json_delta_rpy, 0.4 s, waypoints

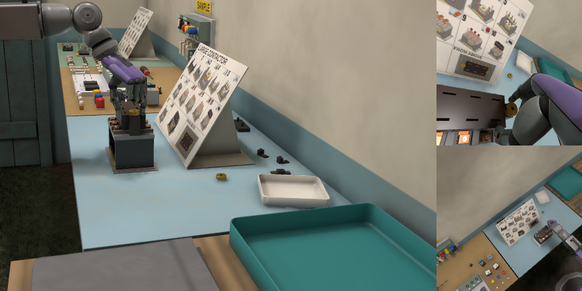R 658 224 157, -7 1 -100, 99 -11 -7, 26, tips 15 18 121, 14 83 123, 6 36 86, -9 31 79, -18 32 70. Base. Camera 958 -906 479, -6 94 -34, 99 8 5

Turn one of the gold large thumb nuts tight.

{"arm": {"position": {"x": -10.0, "y": -20.3, "z": 0.0}, "rotation": {"roll": 0.0, "pitch": -0.1, "yaw": -0.1}, "grip": 0.25, "thumb": {"thumb_x": 0.1, "thumb_y": -0.1, "thumb_z": 0.0}, "index": {"index_x": 0.3, "index_y": -5.3, "index_z": 0.0}, "middle": {"middle_x": 0.0, "middle_y": -0.2, "middle_z": 0.0}, "ring": {"ring_x": -0.1, "ring_y": -0.1, "ring_z": -0.4}, "little": {"little_x": -0.2, "little_y": 0.2, "little_z": -0.5}}, "base": {"forward": -0.1, "left": 0.0, "turn_left": 0.0}}
